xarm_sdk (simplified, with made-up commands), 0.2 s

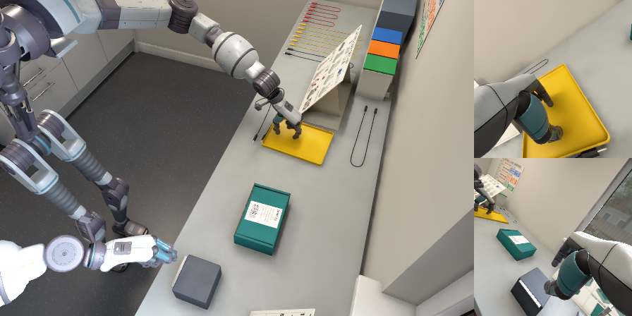R 638 -249 979, 37 20 -91, 80 43 42, 23, tips 21 28 153, 22 88 154, 9 54 93. L 783 479 805, -3 0 -100, -100 -4 3, 33, tips 21 -21 153, 21 -95 155, 9 -54 93. Base. Camera 971 -489 1878, -25 56 -79, 92 38 -1
right.set_servo_cartesian([638.2, -249.5, 979.2, 155.4, -0.2, 118.2])
right.set_gripper_position(162)
right.move_thumb(21.2, 28.1, 152.9)
right.move_index(22.4, 88.0, 154.5)
right.move_middle(8.7, 54.3, 93.1)
left.set_servo_cartesian([782.5, 479.3, 805.5, 178.5, 0.1, -87.9])
left.set_gripper_position(237)
left.move_thumb(21.2, -21.0, 153.0)
left.move_index(21.5, -94.9, 154.7)
left.move_middle(8.6, -54.3, 92.8)
base.move(0.0, 0.0, 0.0)

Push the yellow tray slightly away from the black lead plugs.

right.set_servo_cartesian([637.9, -249.7, 979.2, 155.4, -0.2, 118.2])
right.set_gripper_position(160)
right.move_thumb(22.0, 28.7, 152.9)
right.move_index(22.6, 87.6, 154.4)
right.move_middle(8.8, 54.7, 93.4)
left.set_servo_cartesian([787.3, 475.7, 798.5, 178.3, 0.1, -86.9])
left.set_gripper_position(241)
left.move_thumb(21.3, -20.8, 153.0)
left.move_index(21.1, -95.7, 154.2)
left.move_middle(8.6, -54.4, 93.5)
base.move(-0.2, 0.1, 0.0)
